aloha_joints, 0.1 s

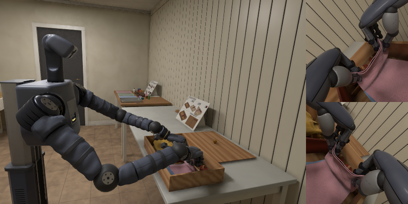R joints 45 14 -30 66 59 -46 -32, 720 -67 108, 30 28 -91, 67 62 41, 0, tips 14 39 123, 21 49 125, 4 48 126, -12 47 122, -28 49 109. L joints 56 21 -68 80 14 -44 51, 700 25 108, 39 -13 -91, -86 29 -41, 0, tips 12 -43 125, 21 -53 126, 2 -52 128, -13 -47 121, -28 -49 109. Torso joints 715. Base. Camera 387 -890 605, 13 97 -21, 99 -13 4
[0.972, 0.374, -1.180, 1.397, 0.247, -0.769, 0.897, 0.00, 0.012, -0.043, 0.125, 0.021, -0.053, 0.126, 0.002, -0.052, 0.128, -0.013, -0.047, 0.121, -0.028, -0.049, 0.109, 0.787, 0.247, -0.530, 1.145, 1.034, -0.795, -0.556, 0.00, 0.014, 0.039, 0.123, 0.021, 0.049, 0.125, 0.004, 0.048, 0.126, -0.012, 0.047, 0.122, -0.028, 0.049, 0.109, 0.715, 0.000, 0.000, 0.000]

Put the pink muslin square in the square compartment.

[0.955, 0.375, -1.183, 1.422, 0.242, -0.794, 0.903, 0.00, 0.017, -0.066, 0.117, 0.020, -0.037, 0.120, 0.004, -0.042, 0.122, -0.013, -0.047, 0.121, -0.028, -0.049, 0.109, 0.761, 0.265, -0.535, 1.186, 1.019, -0.810, -0.530, 0.00, 0.020, 0.070, 0.106, 0.018, 0.027, 0.114, 0.005, 0.037, 0.120, -0.012, 0.048, 0.122, -0.027, 0.049, 0.109, 0.715, 0.000, 0.000, 0.000]
